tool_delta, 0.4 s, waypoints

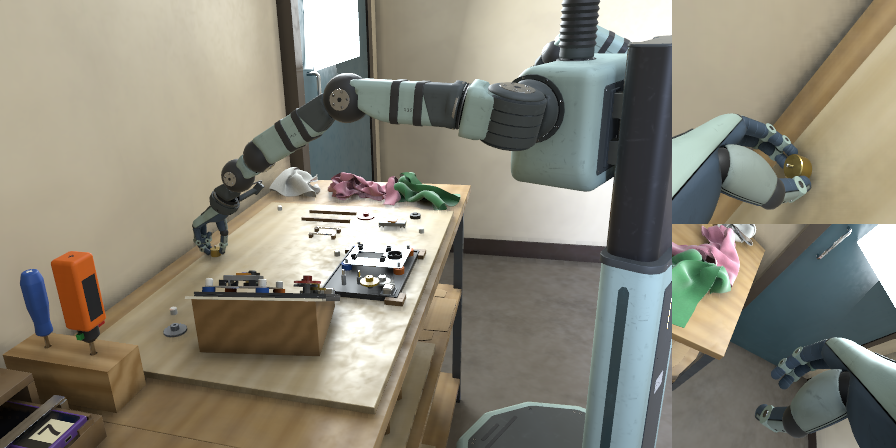R 491 325 1656, 0 100 0, -74 0 68, 27, tips 12 19 104, 20 60 106, 5 59 106, -8 34 55. L -305 499 1226, 4 100 -1, 95 -4 -32, 20, tips 13 -23 105, 20 -57 105, 5 -54 105, -8 -34 55. Base. Camera 527, -2 35 94, 100 6 0

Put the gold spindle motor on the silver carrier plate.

R500500500500500500499t500500500m500500500r500500500 L510512484500500501483t500489497i500506499m500504498r500500497 B500500500
